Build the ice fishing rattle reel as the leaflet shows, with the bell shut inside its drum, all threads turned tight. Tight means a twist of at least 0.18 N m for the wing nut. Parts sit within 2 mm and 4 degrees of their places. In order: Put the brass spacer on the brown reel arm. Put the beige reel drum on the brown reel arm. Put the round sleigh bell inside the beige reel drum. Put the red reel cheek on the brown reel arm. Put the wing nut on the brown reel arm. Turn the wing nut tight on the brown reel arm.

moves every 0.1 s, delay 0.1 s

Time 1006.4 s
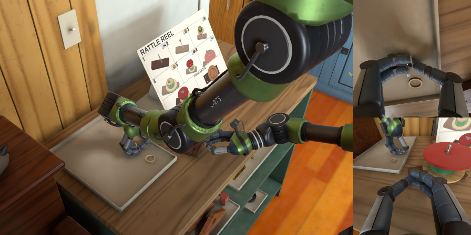C542 R525718462415537536539500592000t500497645i512505647m488505646e641657412 L468735469500600500586500551006t500511629i512488630m488487630e506643402

hold
hold
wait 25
Lt500497499i500504498m500505498
hold
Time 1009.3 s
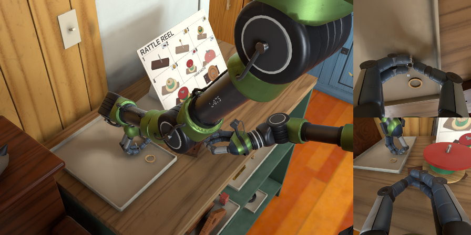C542 R525718462415537536539500592000t500497645i512505647m488505646e641657412 L468735469500600500586500551006t500511629i512488630m488487630e506643402

hold
hold
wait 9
R493500503 L501488500
R485502507 L503477500500499500500
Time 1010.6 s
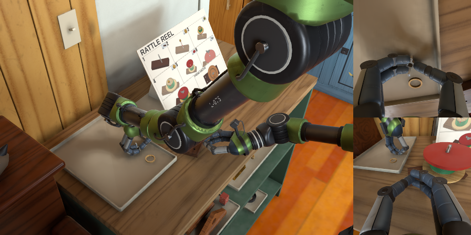C542 R525719463415537536539500592000t500497645i512505647m488505646e641657413 L468734469500600500586500551006t500511629i512488630m488488630e506643402

R477504511501500500500 L513465505500495500500
R474508511 L527460510500489500500
R477512510 L544463517500481500500
R482514508 L558468521500474500500
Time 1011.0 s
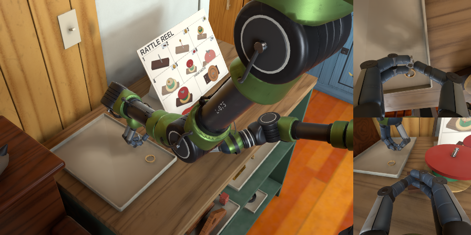C542 R518720466415537537539500592000t500497645i512505647m488505646e636657417 L472724471499600500582500557006t500511629i512488630m488488630e511646398

R490511505 L565470524500470500500
L567469525501468500500
L566468526501467500500
L567470526501467499500
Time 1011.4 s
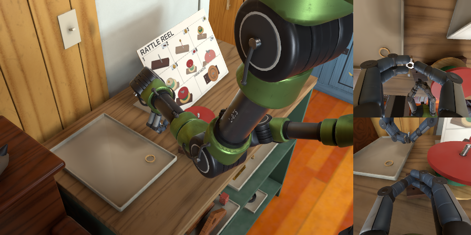C542 R515724467415537537539500592000t500497645i512505647m488505646e629657421 L494714480499600499556501583006t500511629i512488630m488488630e526653390

L566475526501467499500
L563482526501469499500
L553493521501475499500
L540502516501482499500
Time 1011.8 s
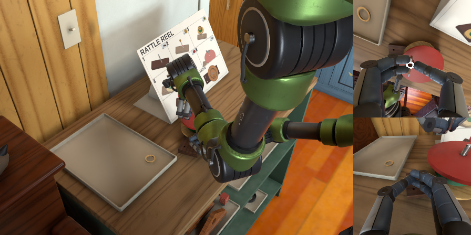C542 R515724467415537537539500592000t500497645i512505647m488505646e629657421 L513707489499600499525501597006t500511629i512488630m488488630e533654389

L524506509501489499500
hold
hold
hold
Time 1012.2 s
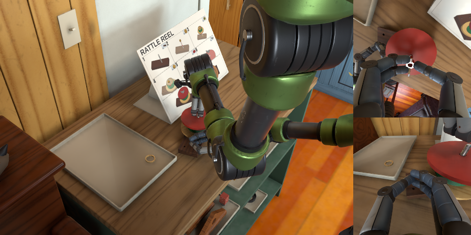C542 R515724467415537537539500592000t500497645i512505647m488505646e629657421 L519709491500600500516500599006t500511629i512488630m488488630e535654389

hold
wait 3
L500499498
hold
hold
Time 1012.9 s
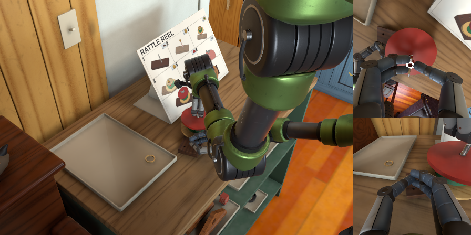C542 R515724467415537537539500592000t500497645i512505647m488505646e629657421 L519709491500600500516500599006t500511629i512488630m488488630e535654389

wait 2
L501500499
L501501499t500496498i500502499
L501503499
L501505499
L501506499
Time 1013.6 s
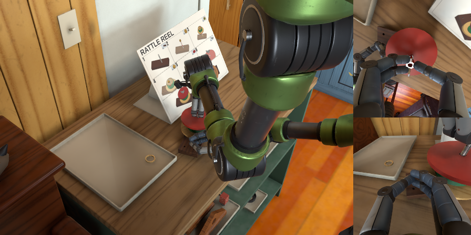C542 R515724467415537537539500592000t500497645i512505647m488505646e629657421 L519709491500600500516500599006t500511629i512488630m488488630e535654389

L500506499
L500506499
L500507499
L500509499
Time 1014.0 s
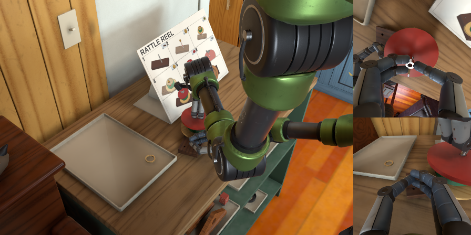C542 R515724467415537537539500592000t500497645i512505647m488505646e629657421 L519711491500600500516500599006t500511629i512488630m488488630e535654389

L500499499
hold
hold
hold
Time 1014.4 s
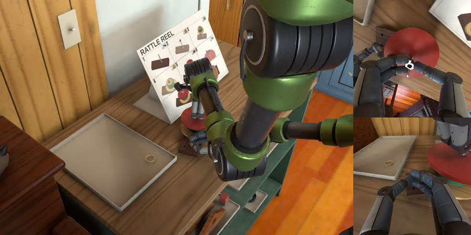C542 R515724467415537537539500592000t500497645i512505647m488505646e629657421 L519712491500600500516500599006t500511629i512488630m488487630e535654389

L501498499
hold
hold
hold
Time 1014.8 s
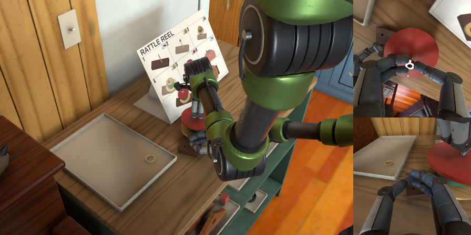C542 R515724467415537537539500592000t500497645i512505647m488505646e629657421 L519711491500600500516500599006t500511629i512488630m488487630e535654389

L499501500
hold
L499502498
hold
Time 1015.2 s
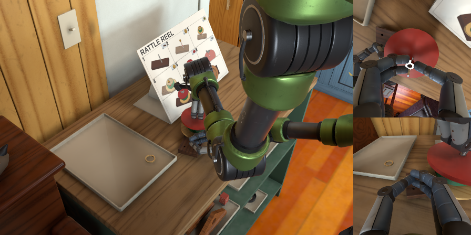C542 R515724467415537537539500592000t500497645i512505647m488505646e629657421 L519712491500600500516500599006t500511629i512488630m488487630e535654389

L501501497t500498500m500504498
L502501497
L503501498t500497499
L503501499t500496498m500504498
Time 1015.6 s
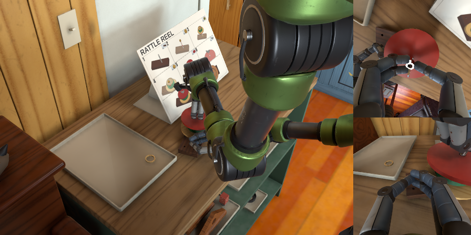C542 R515724467415537537539500592000t500497645i512505647m488505646e629657421 L519712491500600500516500599006t500511630i512488630m488488630e535654389

L503501500t500495498
L502501500
L501501501i500503499
L500500500
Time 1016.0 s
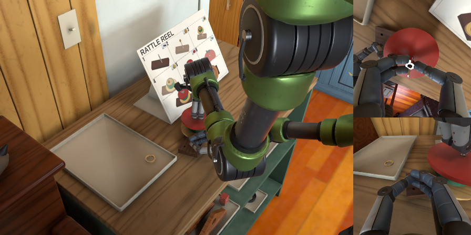C542 R514724467415537537539500592000t500497645i512505647m488505646e629657421 L519712491500600500516500599006t500511629i512488630m488488630e535654389

L500500499
L500500498
hold
hold
